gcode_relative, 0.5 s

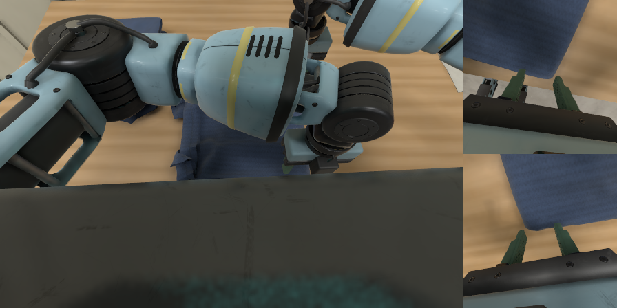R 557 -170 891, 0 -1 -100, 1 100 -1, 50. L 314 -155 893, 0 0 -100, 0 -100 0, 51. Base. Head -3 66. Camera 168 -3 1301, 41 -2 -91, -5 -100 0

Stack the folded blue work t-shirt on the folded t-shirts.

T1 G91 G1 X-3.0 Y0.5 Z-37.1 A0.1 B0.5 C0.5 S50.3
T2 G91 G1 X-2.7 Y3.1 Z-37.5
